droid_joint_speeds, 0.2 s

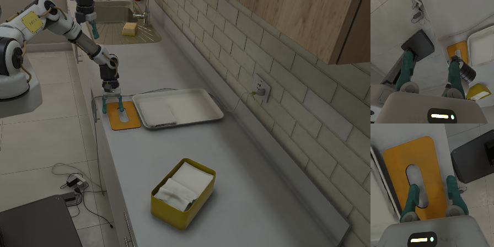R joints -57 78 -37 81 27 51 120, 438 -37 34, -9 -42 -90, -98 20 0, 55. L joints -13 14 -16 118 5 49 35, 418 187 277, 0 0 -100, 64 -77 0, 72. Torso joints 789. Camera 23 -1176 855, 46 67 -59, 86 -51 10

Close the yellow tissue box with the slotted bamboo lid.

[0.01, 0.03, 0.01, -0.02, 0.00, -0.01, 0.01, 0.24, 0.00, 0.00, 0.00, 0.00, 0.00, 0.00, 0.00, 0.00, 0.000]
